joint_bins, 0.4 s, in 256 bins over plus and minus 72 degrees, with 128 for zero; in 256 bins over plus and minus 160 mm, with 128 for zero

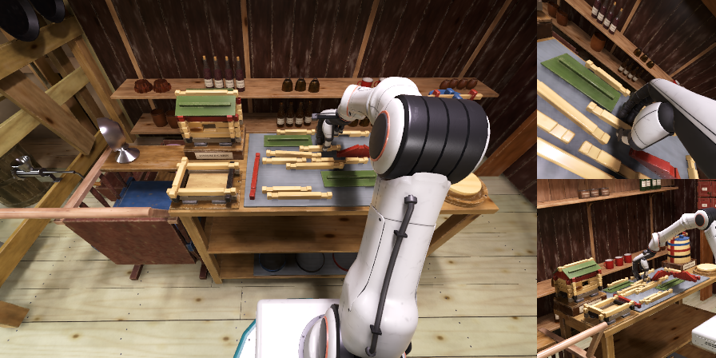R joints 11 24 93 9 31 -34, 746 -79 48, 0 -1 -100, 100 4 0, 25, tips 21 43 177, 34 90 178, 9 90 178, -14 57 94, -30 55 85. Torso joints 369. Base. Camera 21 155 634, 67 -1 -74, -1 -100 0

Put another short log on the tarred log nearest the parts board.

128 129 129 130 125 127 46 128 128 128 128 128 128 128 128 128 128 128 128 128 128 128 128 128 128 128
